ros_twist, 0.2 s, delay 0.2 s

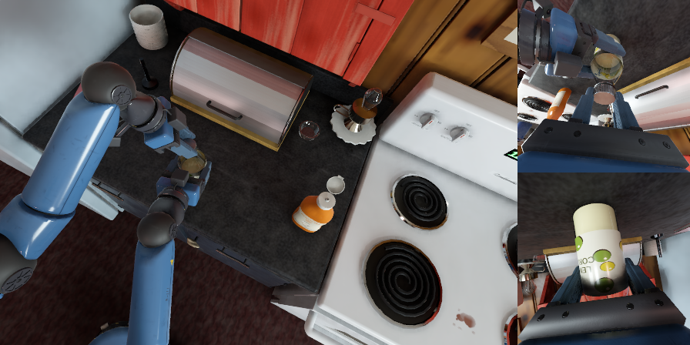R 769 80 97, 88 23 -42, -25 97 0, 71. L 769 78 202, 26 -34 -90, 79 61 0, 36. Camera 531 -156 756, 41 10 -90, 44 -89 10

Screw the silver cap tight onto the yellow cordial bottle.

right_twist: {linear: {x: 0.000, y: 0.000, z: 0.000}, angular: {x: 0.00, y: 0.00, z: 0.00}}
right_gripper: {position: 0.061}
left_twist: {linear: {x: 0.000, y: 0.000, z: 0.000}, angular: {x: 0.00, y: 0.00, z: 0.00}}
left_gripper: {position: 0.062}
